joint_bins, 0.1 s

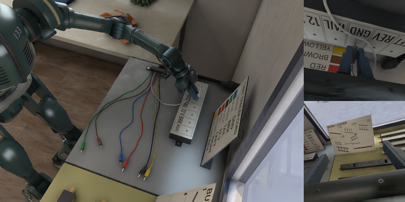R joints 8 64 58 116 -86 90 3, 369 -453 433, 89 30 -34, 28 -96 -9, 110. L joints 51 48 -46 78 -135 65 -149, 638 394 70, 58 10 -81, -17 98 0, 11. Torso joints 343. Base. Camera 806 -364 919, -28 58 -77, 87 48 4

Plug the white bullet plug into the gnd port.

128 128 128 128 128 128 128 255 127 127 127 126 128 127 127 0 128 128 128 128
